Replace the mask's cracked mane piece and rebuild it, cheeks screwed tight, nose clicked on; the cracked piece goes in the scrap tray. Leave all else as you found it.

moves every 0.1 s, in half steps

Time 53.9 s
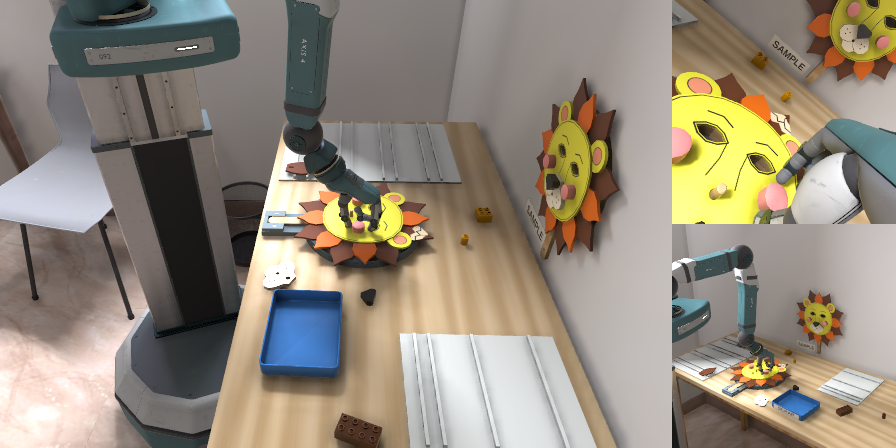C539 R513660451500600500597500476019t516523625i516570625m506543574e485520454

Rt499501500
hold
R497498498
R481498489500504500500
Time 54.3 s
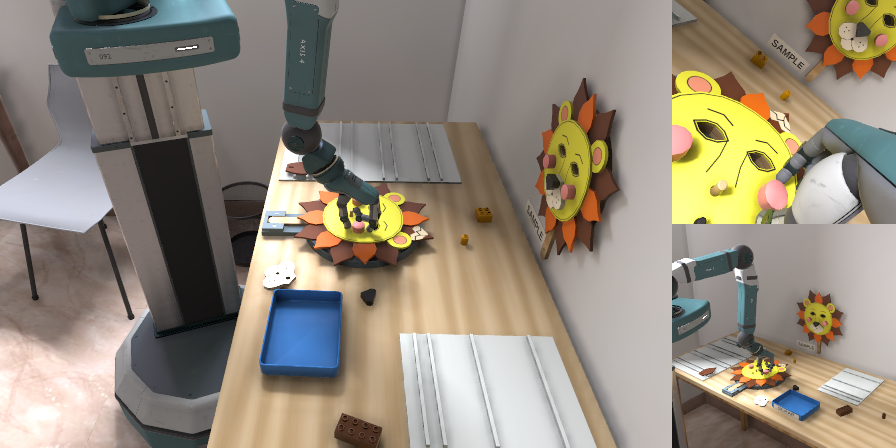C539 R512660451500600500597500476018t515524625i516570625m506543574e485519454

R468500487
R481500517500496500500
R507500548500486500500
R539500536
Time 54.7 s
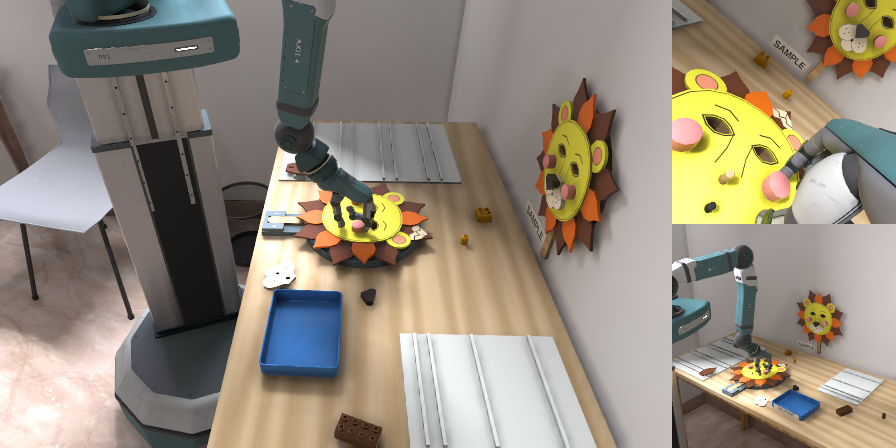C539 R510660454500600500598500478020t515524625i515575626m506543574e485519456

R556500502500498500500i500494499
R539498460500508500500
R500500440500514500500i500499500
R464498461t495505499
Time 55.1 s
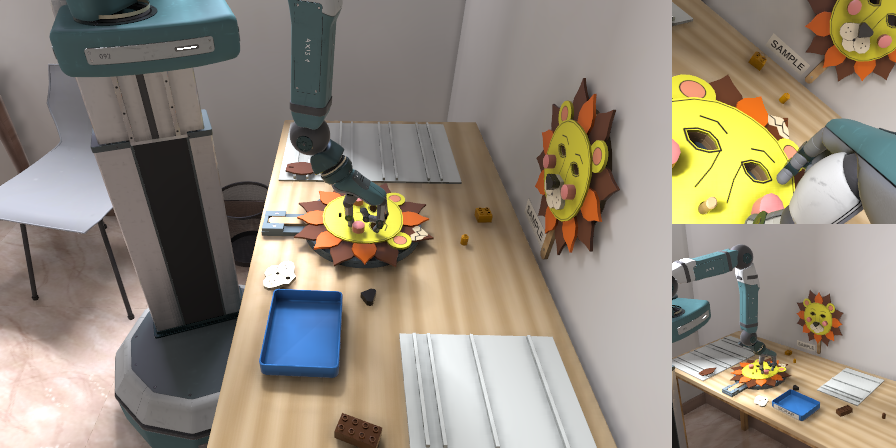C539 R515660449499600500597501475027t520515626i515570625m506543574e485519453

R447500500t493510498
R463500541500492500500t498505499
R498500561500486500500t500501500
R538500538500488500500
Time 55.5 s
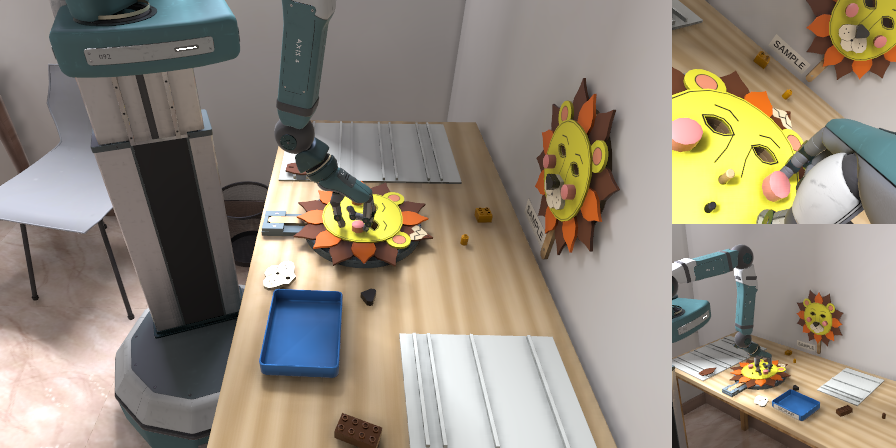C539 R510660454500600500597500478020t514524624i515575626m506543574e485520456

R557500500500496500500i501494499
R537498459500508500500
R500500440500514500500i499500500
R464500461500512500500
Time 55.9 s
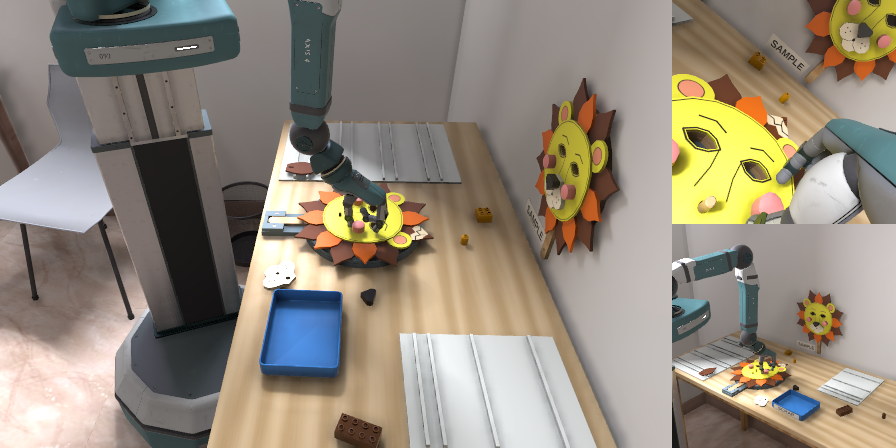C539 R515660449499600500597501475027t519515625i515570625m506543574e485519453

R447500500500504500500t495511498
R463500541500492500500t498505499
R498498561498484499500t500501500
R536500537i501497500
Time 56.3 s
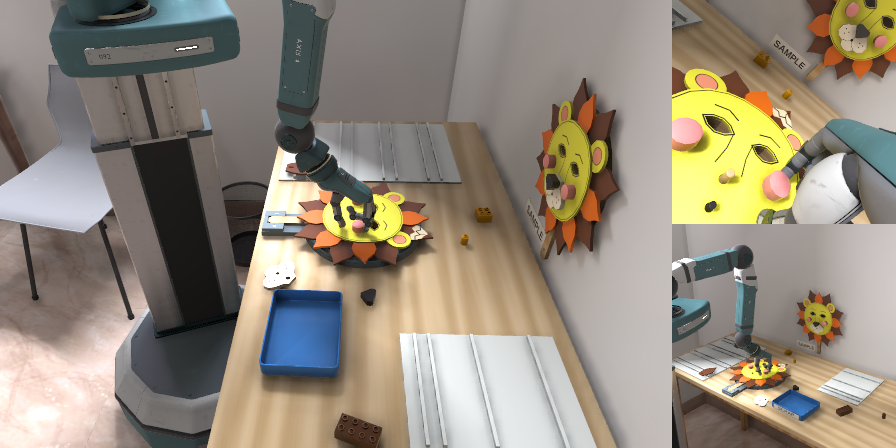C539 R510660454500600500598500478020t514525624i514576626m506543574e485519456

R557500500i502493499
R539500460500508500500i501497499
R500500440500516500500i500499500
R464500461
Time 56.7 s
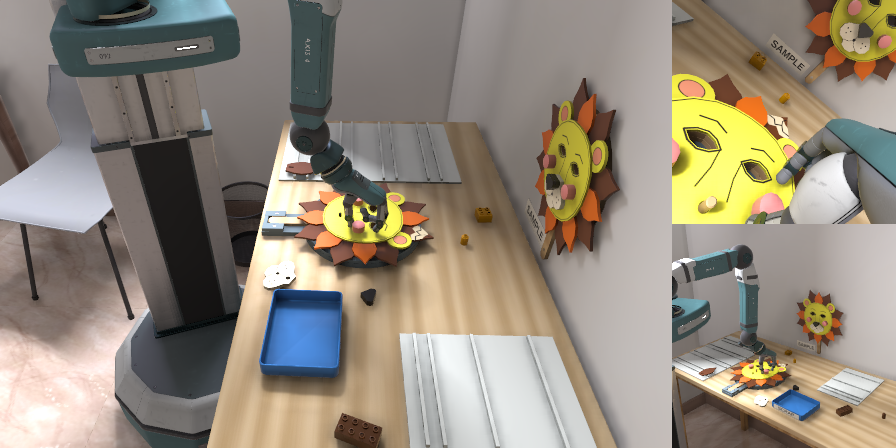C539 R515660449499600500597501475026t520515625i516570625m506543574e485519453

R447500500t494510498
R462500543500492500500t498505499
R498498561500484500500t500501500
R536500537
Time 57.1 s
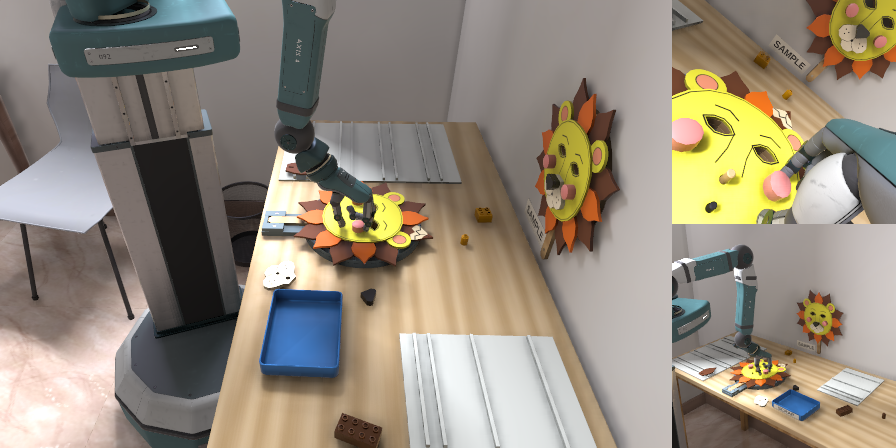C539 R510660454500600500598500478020t514524624i514576626m506543574e485519456

R557500500500498500500i501493499
R540500458500508500500i500498499
R500500440500514500500
R463498460
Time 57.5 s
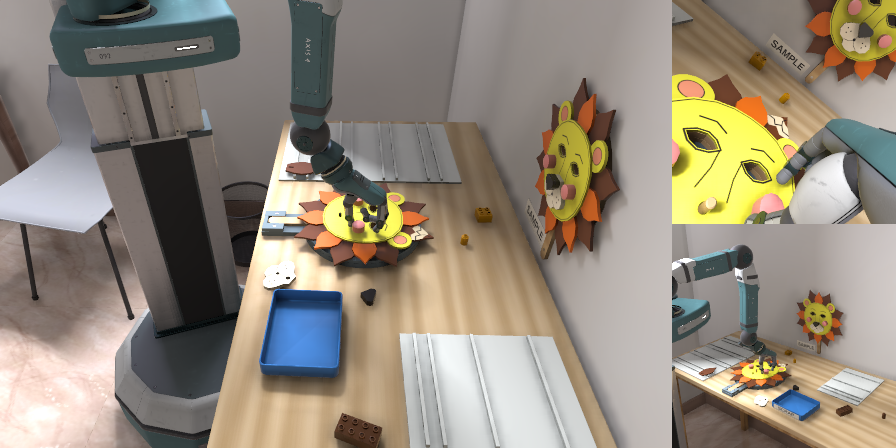C539 R515660449499600500597501475027t521515625i515570625m506543574e485519453

R445500499t493511499
R463500541500492500500t498505499
R500500560500486500500t500501500
R538500538500488500500i501497500
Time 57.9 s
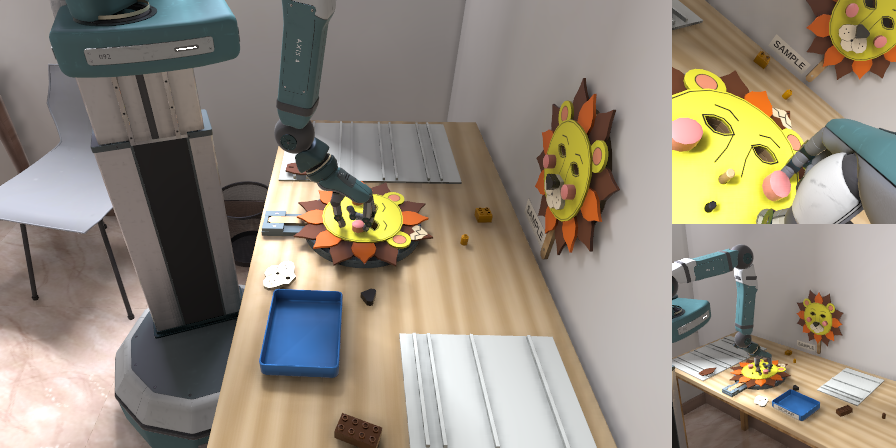C539 R510660454500600500597500478020t514525624i514575625m506543574e485519456

R556500499500496500500i501494500
R537498459500508500500i500498500
R500500440500514500500
R464500461501512498500
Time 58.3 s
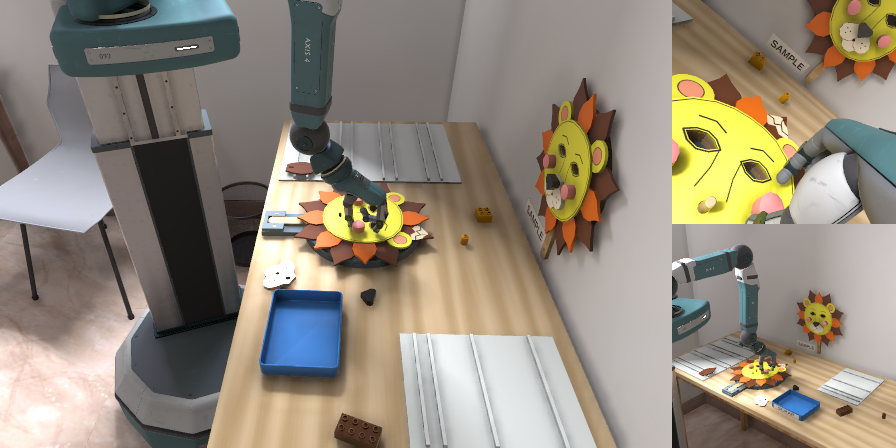C539 R515660449499600500597501475027t520515625i515570625m506543574e485519453

R447500500501504498500t494510498
R463500541500492500500t498505499
R499498559500484500500t500501500
R538500538
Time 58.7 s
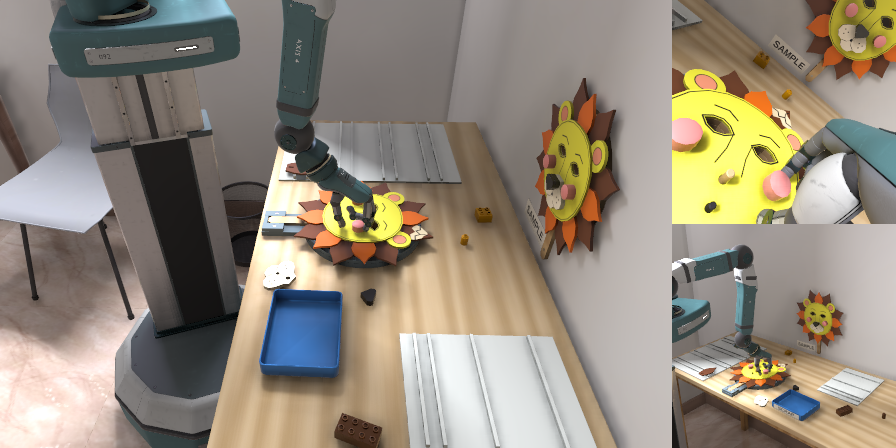C539 R510660454500600500597500477020t514524624i514576626m506543574e485519456

R557502500i501494499
R537500459500508500500
R500498440500514500500i500499500
R463498460t495505499
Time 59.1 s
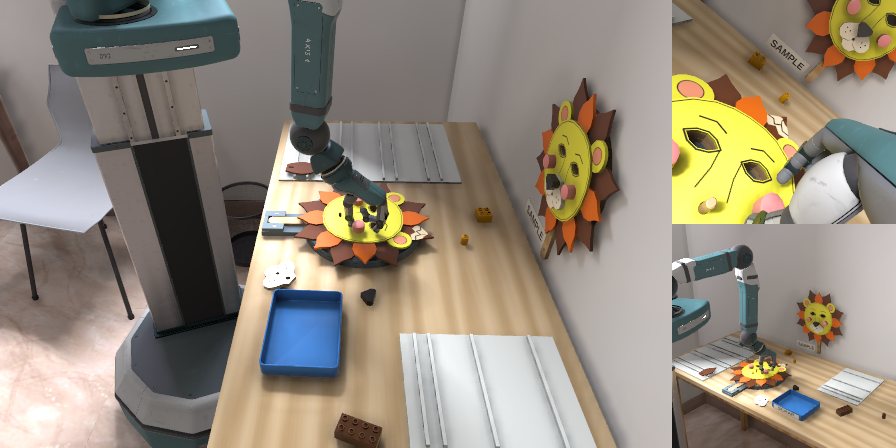C539 R515660449499600500597501474027t520515625i515570625m506543574e485519453

R447500500t493510498
R463500541500492500500t498505499
R498500561500486500500t500501500
R536500537500488500500
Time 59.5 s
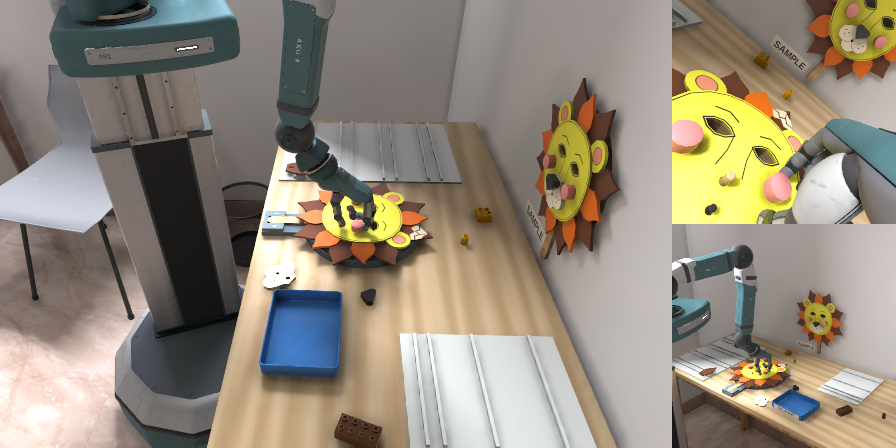C539 R510660454500600500597500478019t514524624i515574626m506543574e485519456

R557500498500496500500
R540500458500508500500
R500500440500514500500
R463498460501512498500
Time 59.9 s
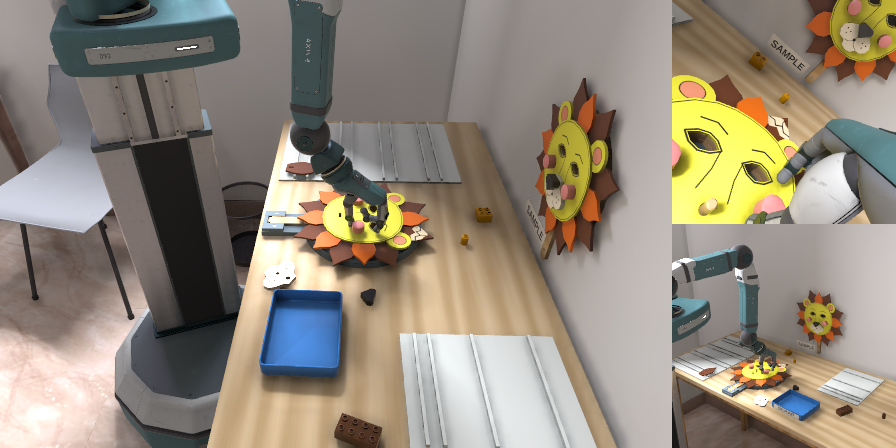C539 R515660449499600500597501475028t520514625i515571625m506543574e485519453

R448500498501504498500t494511499
R463502541500492500500t498505499
R498500561500484500500t500501500
R536500537500488500500
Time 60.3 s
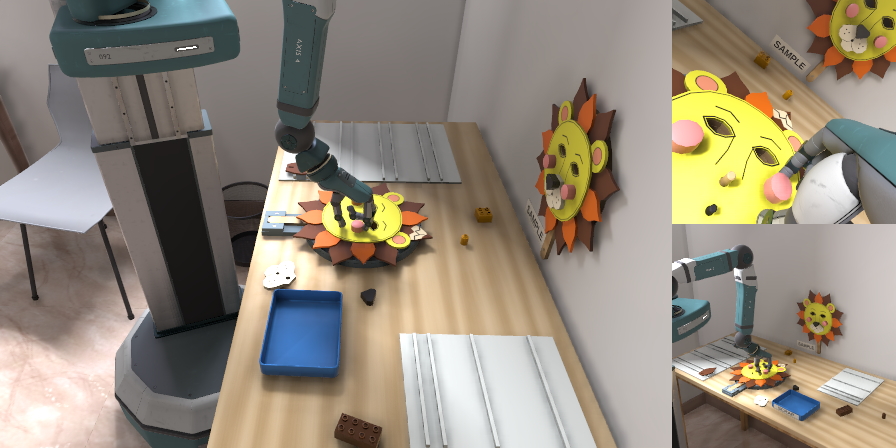C539 R510660454500600500597500478019t514524624i515574626m506543574e485520456

R557500498500498500500
R538500457500508500500
R500500440500514500500
R463498460
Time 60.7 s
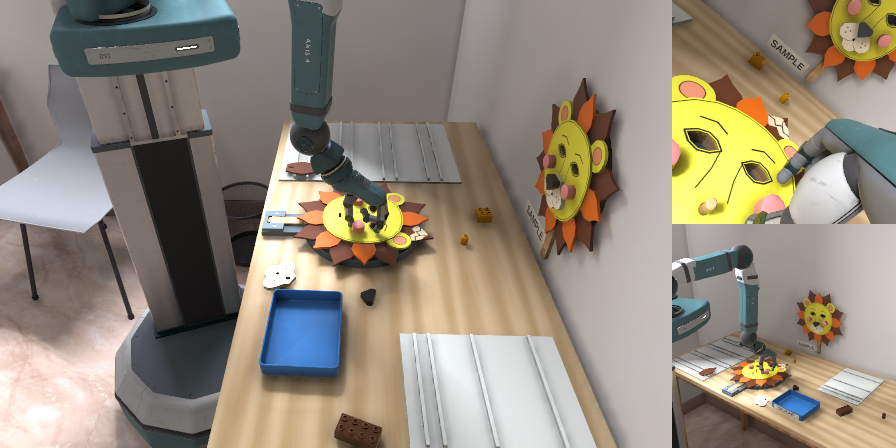C539 R515660449499600500597501474028t520514625i515571625m506543574e485520453

R447500500t494511498
R463500541500492500500t498505499
R498498561500486500500t500501500
R536500537500488500500
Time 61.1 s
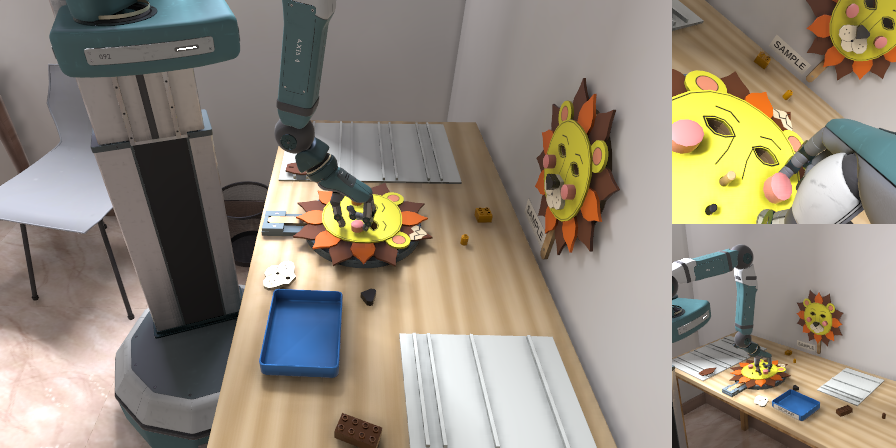C539 R510660454500600500597500478019t514524624i515574626m506543574e485519456

R557502498500498500500
R538500457500508500500
R500498440500514500500
R463498460500512500500
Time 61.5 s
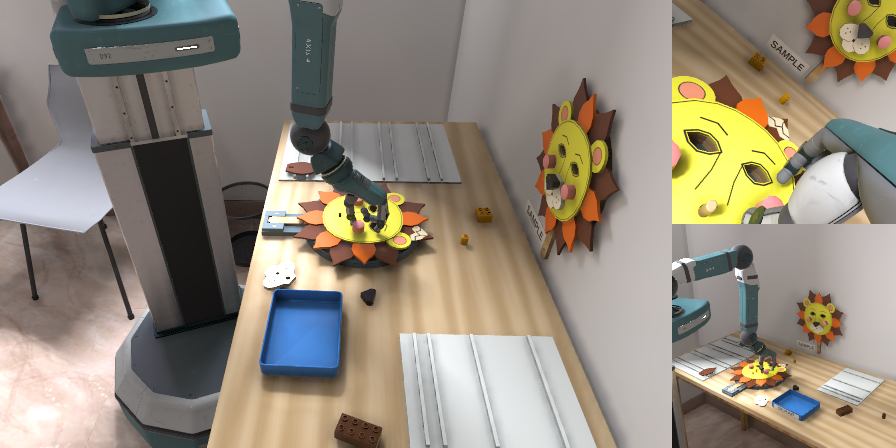C539 R516660450499600500597501475025t528517625i515571625m506543574e485520453

R445500496500504500500t486508499
R464500539500490500500t490507498
R499500562498484499500t498502499
R539500541500488500500t501499500
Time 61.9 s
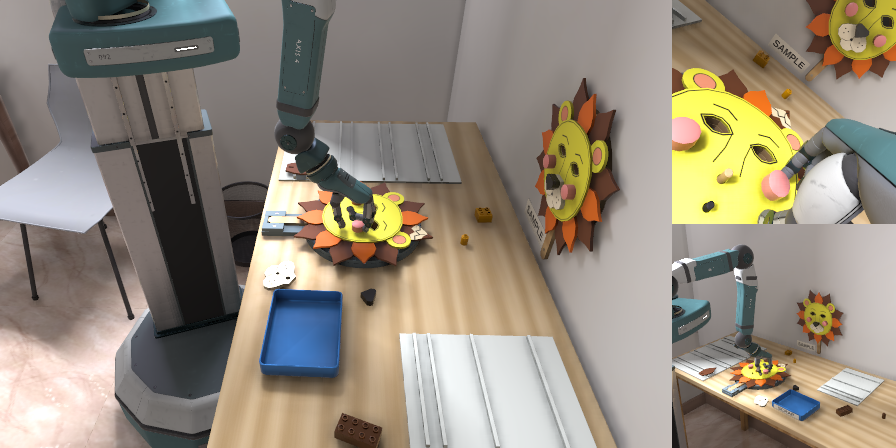C539 R510660454500600500597500478019t513525624i514575626m506543574e485520455

R554500506i501494500
R525496480500504500500i500498500
R484494475500506500500
R475494483500506500500t498502500
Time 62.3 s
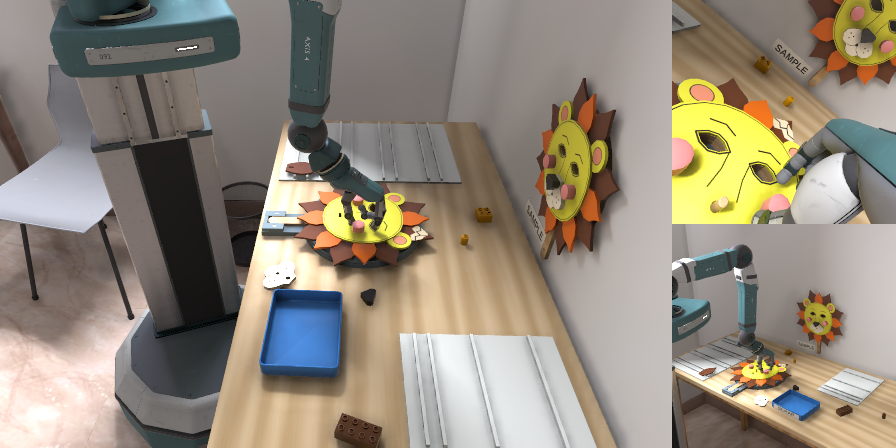C539 R514660452500600500597500477020t518521624i515570625m506543574e485519455

Rt497503500
Rt499501500
hold
Rt500505500i500495500
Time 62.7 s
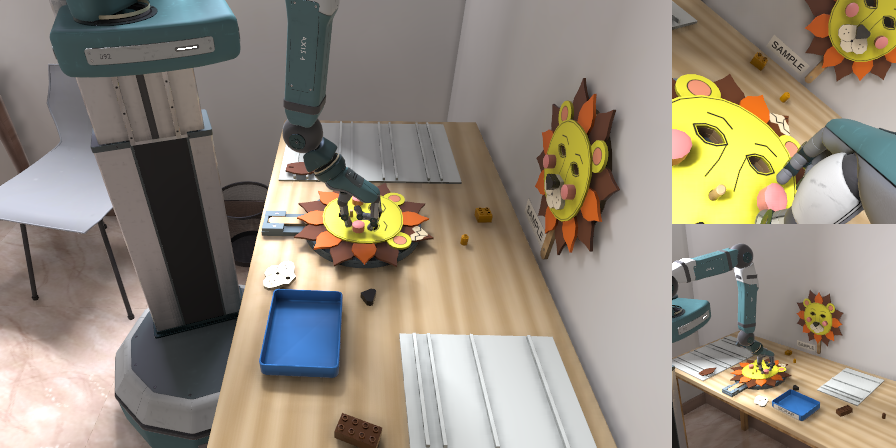C539 R513660452500600500597501476018t515523624i515570625m506543574e485519455

R498500499
R498502499i500495500
Rt500499500i500494500
R501500498t500498500i500495500
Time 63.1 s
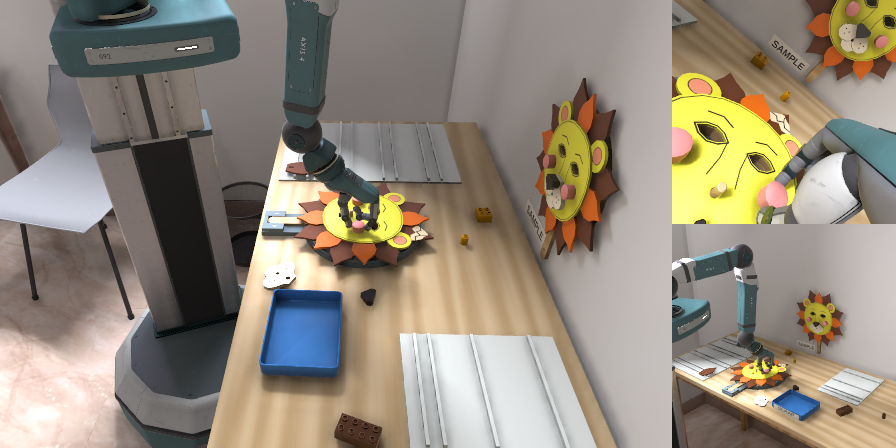C539 R513660452499600500597501476013t515526625i515565626m506543574e485519454

R501498498t500501500i500498500
Rt500507499i500497499m500500499
R497498501t501512498i501493498m500500497
R500496500t501513497i502490497
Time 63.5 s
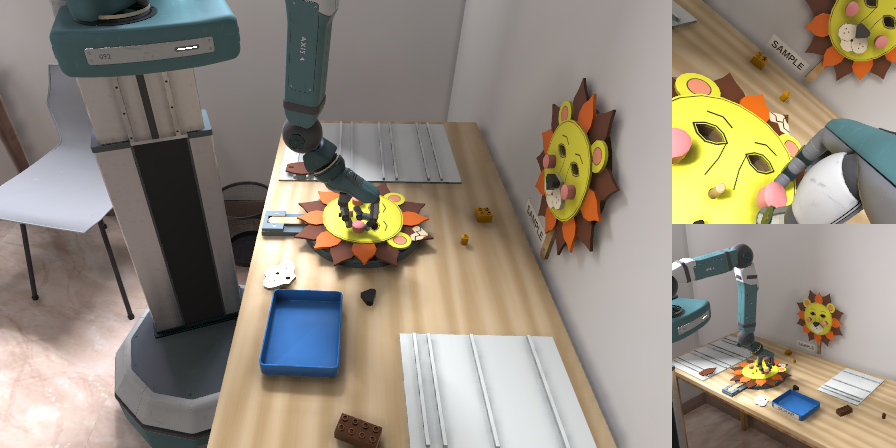C539 R513660451499600500597501476012t515526625i515563626m506543574e485519454

Rm500500497
R500496500t501513497i502488497m500500497
Rt500512497m500500497
Rm500500497
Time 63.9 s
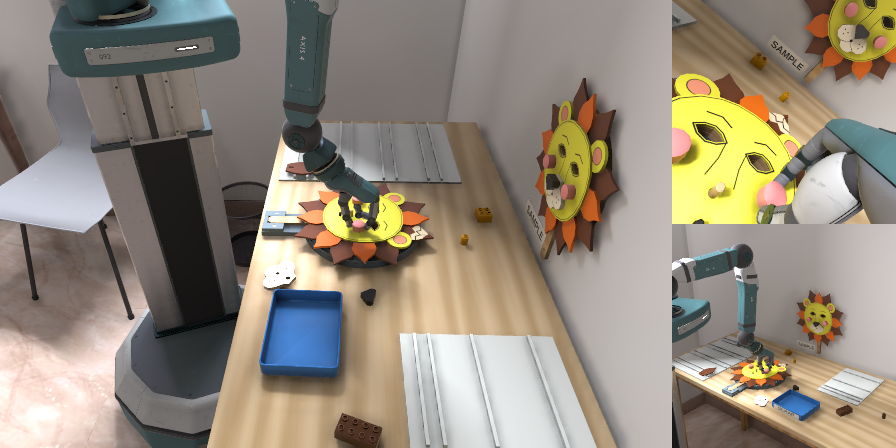C539 R513659451500600500597500476011t516527625i516563626m506544569e485518454

R500498500
Rm500500497
hold
R500500500t501512497m500500497
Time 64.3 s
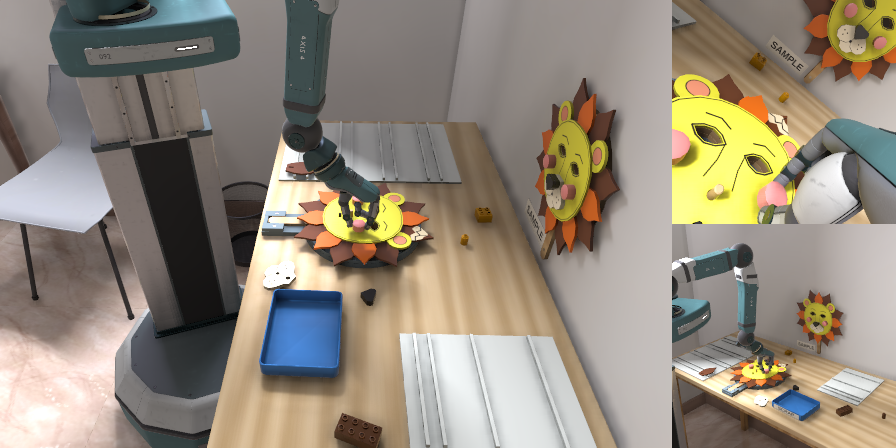C539 R513659451500600500597500476010t515528624i516563626m506544566e485518454

R499504502
R500504500
R500502500m500501498
hold
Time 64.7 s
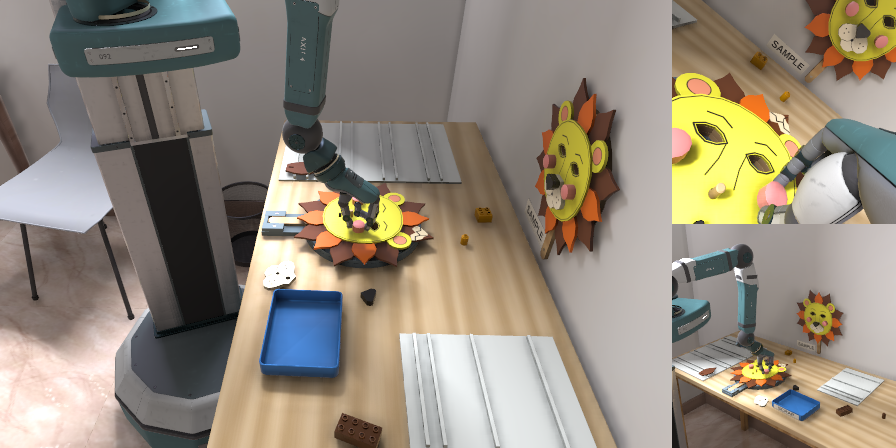C539 R513660451499600500597501476011t515528624i516563626m506544563e485519454

hold
Rt501506499i500494499
Rt501500500i500499500m500499501
Rt500498500i500502500
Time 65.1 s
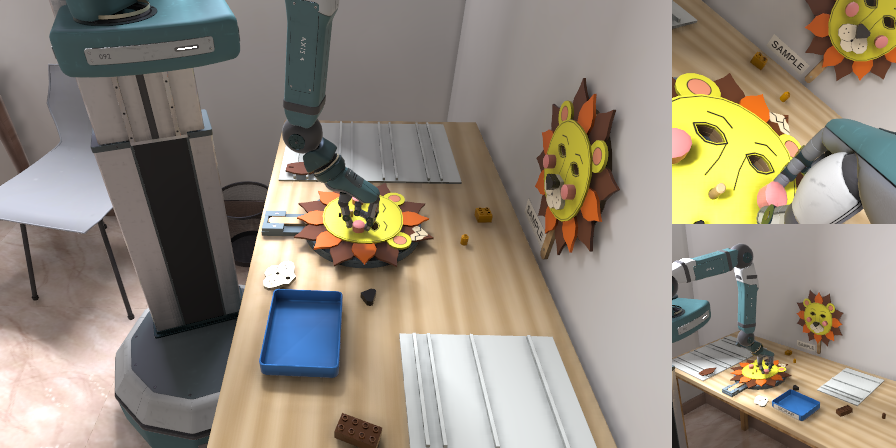C539 R513660451499600500597501476012t515526625i516564626m506544563e485519454

Rt500496500i500504500
Rt500494499i500508499m500500502
Rm500500504
Rt500499500i500504499m500500506
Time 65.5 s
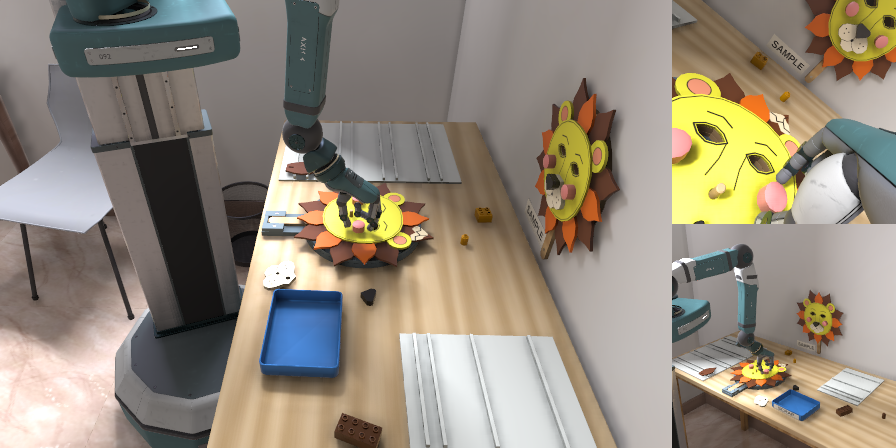C539 R513660451499600500597501476021t515521624i516571625m506544566e485519454

Rt500502500m500500506
Ri500499500m500500506
hold
hold
